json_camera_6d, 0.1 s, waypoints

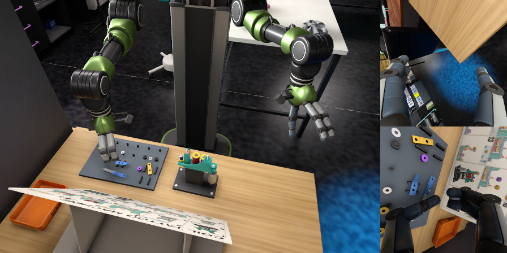R -228 102 739, 19 97 13, 21 9 -97, 11, tips 0 -15 129, 12 14 130, -12 14 131. L 338 20 713, 20 98 6, -21 -1 98, 126, tips 0 75 145, 12 -74 147, -12 -74 147. Base. Camera 1533, 1 -69 -72
{"right": {"position": [-0.228, 0.102, 0.739], "rotation": [0.960, -0.209, 0.185, 0.207, 0.091, -0.974], "gripper": 0.011, "thumb": [0.000, -0.015, 0.129], "index": [0.012, 0.014, 0.130], "middle": [-0.012, 0.014, 0.131]}, "left": {"position": [0.338, 0.020, 0.713], "rotation": [-0.956, 0.207, -0.207, -0.214, -0.013, 0.977], "gripper": 0.126, "thumb": [0.000, 0.075, 0.145], "index": [0.012, -0.074, 0.147], "middle": [-0.012, -0.074, 0.147]}, "base": [0.000, 0.000, 0.000]}

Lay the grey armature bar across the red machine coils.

{"right": {"position": [-0.238, 0.105, 0.742], "rotation": [0.997, -0.002, -0.071, -0.064, 0.425, -0.903], "gripper": 0.011, "thumb": [0.000, -0.015, 0.129], "index": [0.012, 0.014, 0.130], "middle": [-0.012, 0.014, 0.130]}, "left": {"position": [0.338, 0.021, 0.713], "rotation": [-0.957, 0.207, -0.203, -0.211, -0.017, 0.977], "gripper": 0.126, "thumb": [0.000, 0.075, 0.145], "index": [0.012, -0.074, 0.147], "middle": [-0.012, -0.074, 0.147]}, "base": [0.000, 0.000, 0.000]}
